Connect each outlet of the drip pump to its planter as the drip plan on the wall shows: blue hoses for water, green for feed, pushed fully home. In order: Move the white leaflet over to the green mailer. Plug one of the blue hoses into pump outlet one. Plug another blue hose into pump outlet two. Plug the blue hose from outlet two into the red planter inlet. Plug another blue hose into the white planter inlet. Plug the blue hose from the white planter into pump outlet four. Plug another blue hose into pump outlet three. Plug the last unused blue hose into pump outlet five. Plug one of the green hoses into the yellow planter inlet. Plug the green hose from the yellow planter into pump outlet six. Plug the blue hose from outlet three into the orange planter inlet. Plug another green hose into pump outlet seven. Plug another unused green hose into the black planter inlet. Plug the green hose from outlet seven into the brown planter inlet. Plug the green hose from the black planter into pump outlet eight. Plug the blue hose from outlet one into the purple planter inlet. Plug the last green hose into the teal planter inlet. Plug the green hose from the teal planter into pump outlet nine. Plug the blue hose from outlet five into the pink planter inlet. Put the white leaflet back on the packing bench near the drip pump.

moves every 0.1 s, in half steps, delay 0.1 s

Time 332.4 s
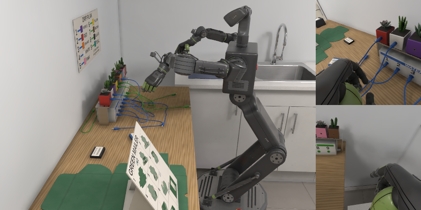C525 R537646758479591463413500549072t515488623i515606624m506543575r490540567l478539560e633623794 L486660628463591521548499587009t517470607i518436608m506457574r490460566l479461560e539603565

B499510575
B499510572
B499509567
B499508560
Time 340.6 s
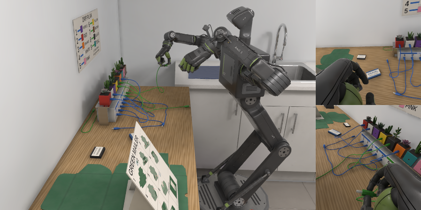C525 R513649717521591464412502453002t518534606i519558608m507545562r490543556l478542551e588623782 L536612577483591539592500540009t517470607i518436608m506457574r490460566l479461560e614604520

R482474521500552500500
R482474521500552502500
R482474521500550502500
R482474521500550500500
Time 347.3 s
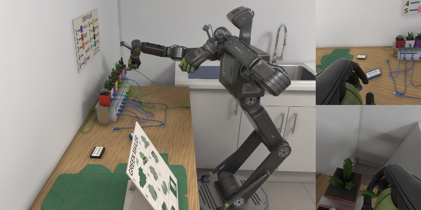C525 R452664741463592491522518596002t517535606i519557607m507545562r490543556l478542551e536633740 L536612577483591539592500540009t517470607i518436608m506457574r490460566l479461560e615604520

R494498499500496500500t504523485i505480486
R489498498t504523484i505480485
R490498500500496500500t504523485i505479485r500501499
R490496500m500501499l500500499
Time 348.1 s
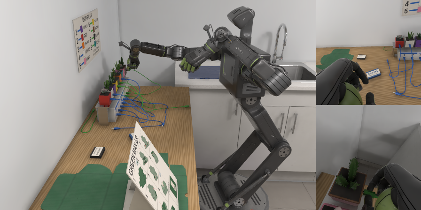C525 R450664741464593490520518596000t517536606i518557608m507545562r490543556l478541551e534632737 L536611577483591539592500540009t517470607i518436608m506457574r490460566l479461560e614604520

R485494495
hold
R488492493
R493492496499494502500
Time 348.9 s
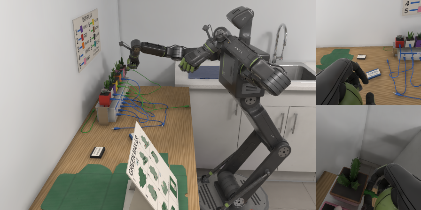C525 R450664742464592488515518597001t517536606i524557609m507545562r490543556l478541551e536633740 L536612577483591539592499540009t517470607i518436608m506457574r490460566l479461560e615604520

Rt498496500i495504499
Rt500494500i498506499m500499503r500499502l500499501
Rt501495501i498505499m500499506r500496504l501498505
Rt502498500r500499505l500499504
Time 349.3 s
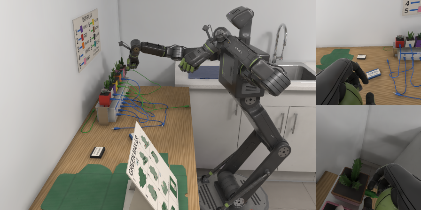C525 R449664741464593488514518597009t516530607i518564608m507544565r490542558l478540552e536633740 L536612577483591539592500540009t517470607i518436608m506457574r490460566l479461560e615604519

Ri499500500m500500506r500499503l500499503
R506496501500498502500i500499500m500500505r500501504l500499504
R510492500500494508500m500499505l501499504
R515488501500492510500r500501503l501500504
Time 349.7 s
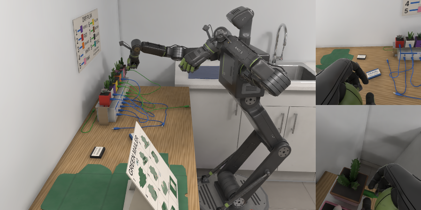C525 R450663741462592487512518598009t517530606i518564608m507544572r490541563l478539558e537634742 L536612577483591539592500540009t517470607i518436608m506457574r490460566l479461560e615604519

R517486502500492510500r500500502l501500502
R514488499500492508500
R508494498501496504500r500499501
Rr500499501
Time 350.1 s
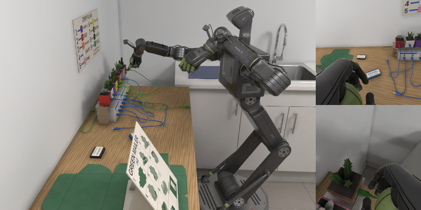C525 R452661741457589486506518598009t517530606i518564608m507543574r490541565l479539560e541635748 L536611577483591539592500540009t517470607i518436608m506457574r490460566l479461560e615604519

hold
hold
hold
hold
R503496503
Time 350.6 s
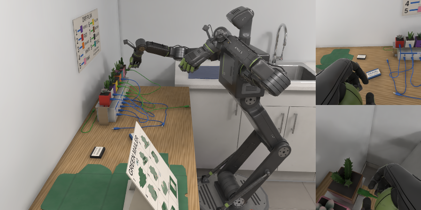C525 R452661741458589486506518598009t517530606i518564608m507543574r490540566l479539560e540635747 L536612577483591539592500540009t517470607i518436608m506457574r490460566l479461560e615604519

hold
R502496501
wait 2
R533484499500492502500
R565474497504482501500e542500558
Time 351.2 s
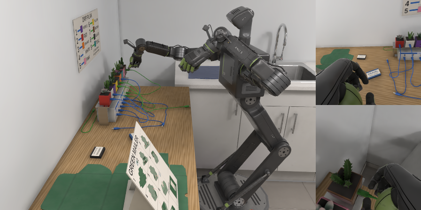C525 R454660741457589485504518598009t517530606i518564608m507543574r490540566l479539560e542635750 L535612577484591539592499540009t517470607i518436608m506457574r490460566l479461560e615604519

R590482498511472502500e563502576
R604498496515464503500e576504579
R607508494519460502500e586502577
R604510488519456502500e588490570
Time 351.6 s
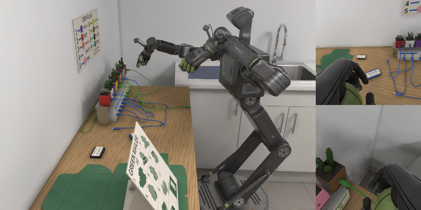C525 R472658740459590484483509598009t517530606i518564608m507543574r490540566l479539560e558636767 L536611577483590539592500540009t517470607i518436608m506457574r490460566l479461560e615604519

R592510479515452503500e586480560
R577512468511450502500
R562512459504450499500
R551510453501448498500
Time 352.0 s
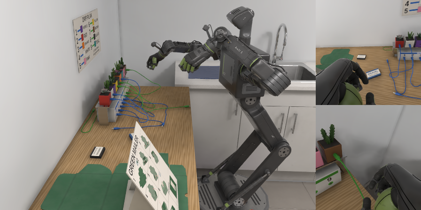C525 R490661734463591480450499587009t517530606i518564608m507543574r490540566l479539560e574631777 L536611577483591539592500540009t517470607i518436608m506457574r490460566l479461560e614604520

R542508449500448500500
R537510448500450500500
R537510448500450500500
R535508449500448500500
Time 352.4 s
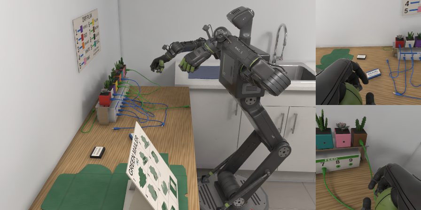C525 R499663723474591468421499562009t517530606i518564608m507543574r490540566l479539560e583627781 L536612577483591539592500540009t517470607i518436608m506457574r490460566l479461560e614604520

R535510447498448499500
R535510447498450499500
R535508449500450500500
R535508447500450500500
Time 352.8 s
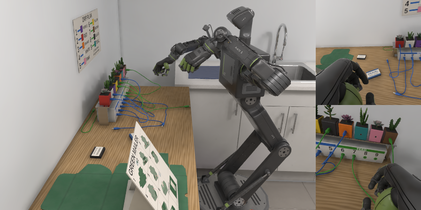C525 R508666710491591460403500523009t517530606i518564608m507543574r490540566l479539560e587625782 L536612577483591539592500540009t517470607i518436608m506457574r490460566l479461560e614604520

R535510447498450500500
R535510447498448500500
R535510447500448500500
R535510447500450500500
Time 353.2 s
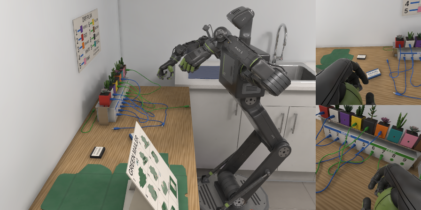C525 R515668699505591459401501489009t517530606i518564608m507543574r490540566l479539560e585627781 L536612577483591539592500540009t517470607i518436608m506457574r490460566l479461560e614604520

R535510447500450500500
R535508447500450500500
R535508447500450500500
R535510447500448500500e454524478
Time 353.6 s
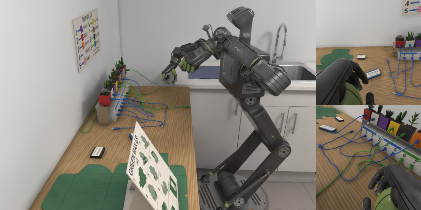C525 R523671688520591464412501453009t517530606i518564608m507543574r490540566l479539560e578633778 L536612577483591539592500540009t517470607i518436608m506457574r490460566l479461560e614604520

R537510446500448500500e451530472
R537508446500450500500e447534467
R536510444500450500500
R536510444500450500500
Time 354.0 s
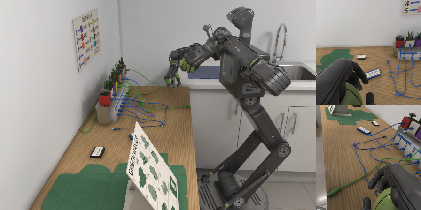C525 R531673676533591474436502423009t517530606i518564608m507543574r490540566l479539560e566639771 L536612577483591539592500540009t517470607i518436608m506457574r490460566l479461560e614604520

R537516446500450500500
R535526449500452500500
R528552461498464500500
R519572475498478500500
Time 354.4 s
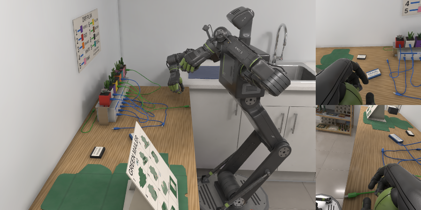C525 R539679665541591488468502405009t517530606i518564608m507543574r490540566l479539560e556648761 L536612577483591539592500540009t517470607i518436608m506457574r490460566l479461560e614604520

R510552491500490500500
R504518499
hold
hold
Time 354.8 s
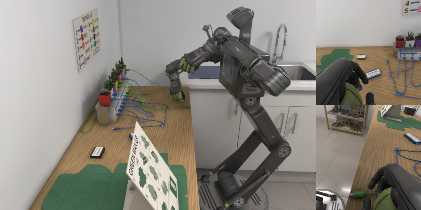C525 R540688663542590491475502403009t517530606i518564608m507543574r490540566l479539560e556652759 L536612577483591539592500540009t517470607i518436608m506457574r490460566l479461560e614604520

hold
hold
hold
R500498502
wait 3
R519516492500496500500t500498500i500502500
R535534482
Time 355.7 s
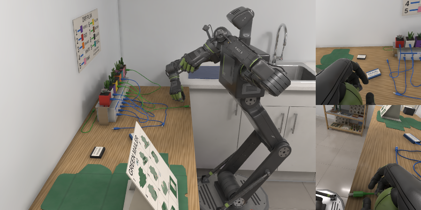C525 R540688663541591491474502403009t517530606i518564608m507543574r490540566l479539560e556652759 L536612577483591539592500540009t517470607i518436608m506457574r490460566l479461560e614604520

R529538485500496500500
R515530492
R506526499
R502524501
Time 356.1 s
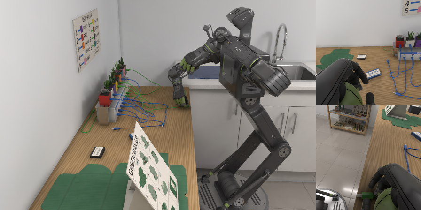C525 R545696660542590492477502403011t517528606i518566608m507543574r490540566l479539560e557656757 L536612577483591539592500540009t517470607i518436608m506457574r490460566l479461560e614604520

R500514502
hold
hold
Rt499500501
